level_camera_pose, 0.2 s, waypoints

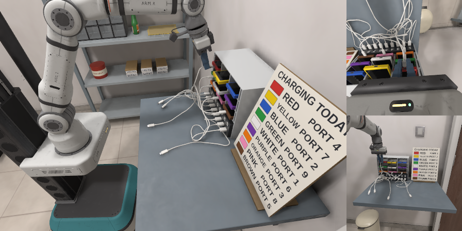R 113 322 659, 28 96 3, -11 0 99, 11. Camera 508, -3 66 75, 100 5 0
R528581415528596503489500599011

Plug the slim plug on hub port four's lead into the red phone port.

R532581415528596503489500599000
